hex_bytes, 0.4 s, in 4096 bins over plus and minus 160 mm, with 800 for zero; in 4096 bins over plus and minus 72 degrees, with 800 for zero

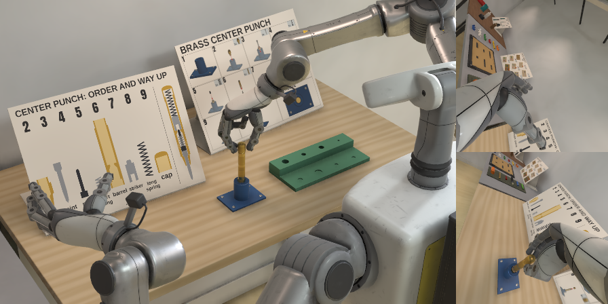R 26 919 1475, 0 100 0, -100 0 1, 20, tips 16 32 134, 25 69 135, 7 68 135, -11 43 71. L -266 710 1021, -22 -7 97, 97 -13 21, 104, tips 9 10 133, 25 -112 135, 6 -113 135, -11 -113 131. Base. Camera 1072, 0 54 84, 100 1 0

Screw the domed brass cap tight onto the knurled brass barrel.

8027FF8038037FE81BE8B8088118008007D78018037D3801800800800800800800800800800000800800800800800800800800800800800800800800800
